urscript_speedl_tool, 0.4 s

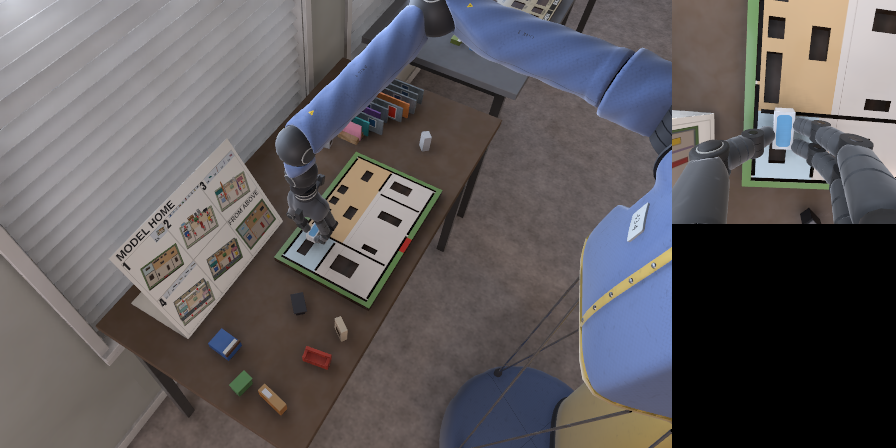R -53 1225 825, 8 100 5, 87 -5 -49, 21, tips 0 -23 176, 15 20 177, -15 20 178. Base. Camera 1285, 1 82 57, 100 -1 0

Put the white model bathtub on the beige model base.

speedl(in_tool([-0.097, -0.005, -0.007, -0.02, 0.01, 0.06]), a=5)
rq_move(245)
set_thumb([0.000, 0.000, 0.000])
set_index([0.000, 0.000, 0.000])
set_middle([0.000, 0.000, 0.000])
set_base([0.000, 0.000, 0.000])
